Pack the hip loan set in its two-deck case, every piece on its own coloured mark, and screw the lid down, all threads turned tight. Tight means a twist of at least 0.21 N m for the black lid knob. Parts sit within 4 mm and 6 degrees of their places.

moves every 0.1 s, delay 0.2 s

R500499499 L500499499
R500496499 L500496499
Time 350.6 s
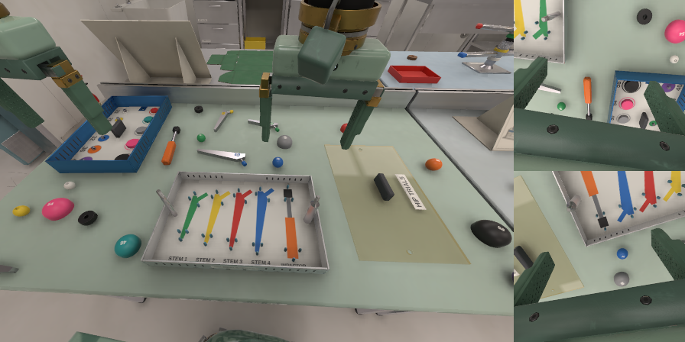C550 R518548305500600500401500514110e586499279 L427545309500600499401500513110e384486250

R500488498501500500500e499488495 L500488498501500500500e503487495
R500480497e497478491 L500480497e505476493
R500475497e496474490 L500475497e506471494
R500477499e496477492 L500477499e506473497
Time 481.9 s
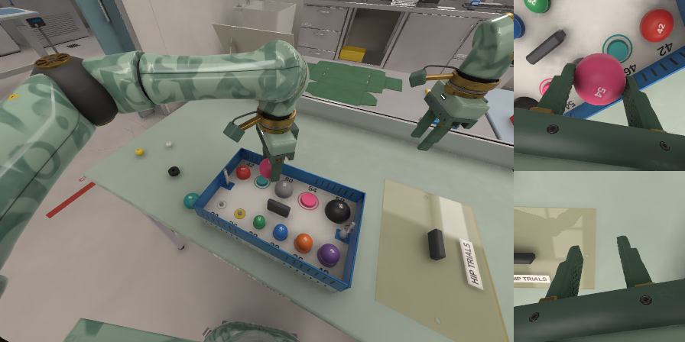C550 R600577339500600500521500598040e617520269 L514587320499600500473500596053e442533313

L542520483500497499500
L528520489
L513513495
hold
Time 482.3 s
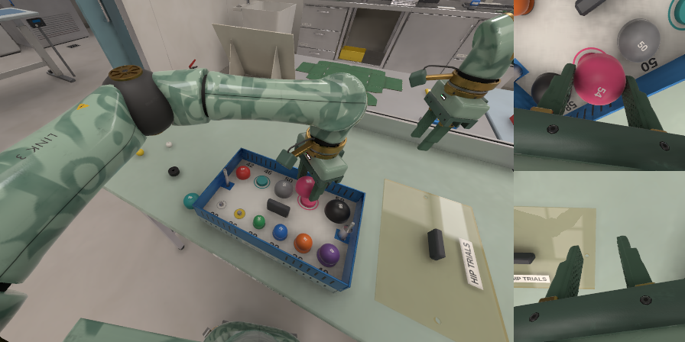C550 R600577339500600500521500598040e617520269 L532595313499600500470500595053e460537311

hold
hold
L500506500501499500500
L499511500e499511500
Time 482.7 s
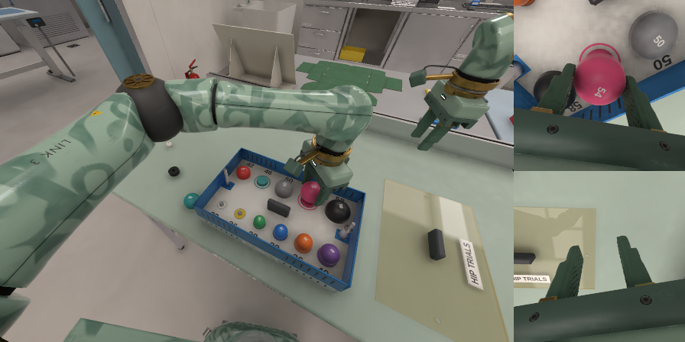C550 R600577339500600500521500598040e617520269 L533597313500600500470500595053e461538311

L499513500
L499512500
L500511499
L500509499
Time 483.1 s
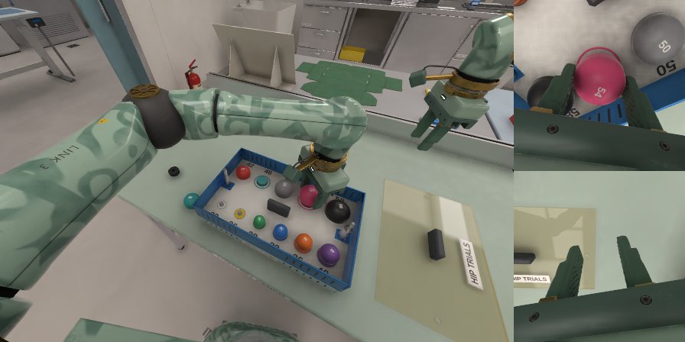C550 R600577339500600500521500598040e617520269 L533603313500600500469500595053e461543311

L500506500
L500504500
L500502499
hold
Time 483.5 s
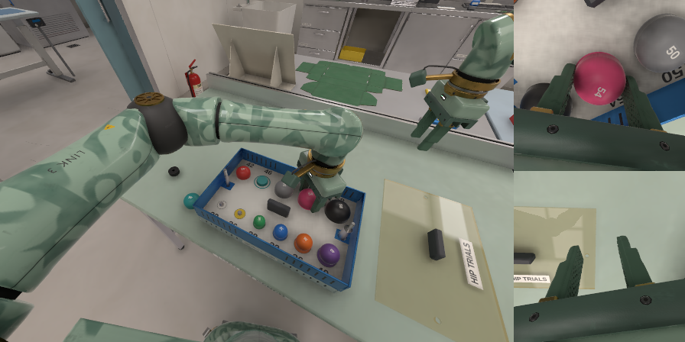C550 R600577339500600500521500598040e617520269 L533605313500600500469500595053e461545310

hold
L500499500
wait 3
L500500499500500500510
L500500499500500500509
hold
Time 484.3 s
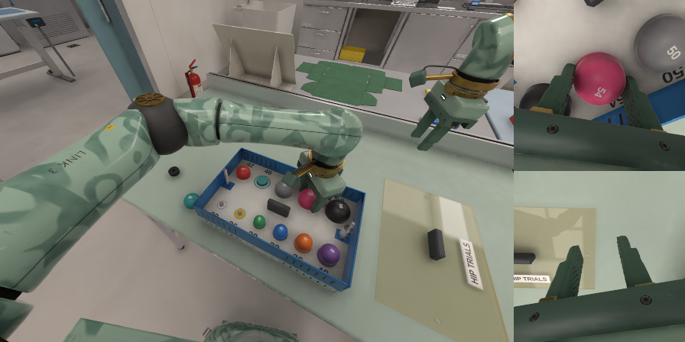C550 R600577339500600500521500598040e617520269 L533605313500600500469500595063e461545310

hold
L499493500
L497477500500501500500
L487466500500504500500
